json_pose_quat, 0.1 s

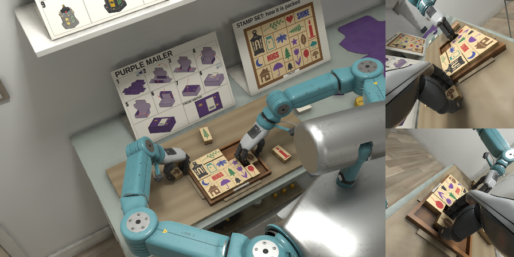R 458 -64 50, -1 0 -100, 15 99 0, 27, tips 15 24 124, 21 65 126, 4 66 125. L 567 166 45, 0 0 -100, -4 100 0, 40, tips 15 -19 125, 21 -74 125, 4 -74 125. Base. Camera -128 547 1182, 55 -36 -76, -60 -80 -5
{"right": {"position": [0.458, -0.064, 0.050], "rotation": [0.005, -0.075, -0.997, -0.002], "gripper": 0.027, "thumb": [0.015, 0.024, 0.124], "index": [0.021, 0.065, 0.126], "middle": [0.004, 0.066, 0.125]}, "left": {"position": [0.567, 0.166, 0.045], "rotation": [0.000, 0.019, -1.000, -0.002], "gripper": 0.040, "thumb": [0.015, -0.019, 0.125], "index": [0.021, -0.074, 0.125], "middle": [0.004, -0.074, 0.125]}, "base": [0.000, 0.000, 0.000]}

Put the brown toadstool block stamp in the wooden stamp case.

{"right": {"position": [0.457, -0.064, 0.050], "rotation": [0.003, -0.075, -0.997, -0.006], "gripper": 0.028, "thumb": [0.015, 0.023, 0.124], "index": [0.021, 0.066, 0.126], "middle": [0.004, 0.067, 0.125]}, "left": {"rotation": [0.000, 0.020, -1.000, -0.003], "gripper": 0.028, "thumb": [0.015, -0.026, 0.125], "index": [0.021, -0.069, 0.125], "middle": [0.004, -0.070, 0.125]}}
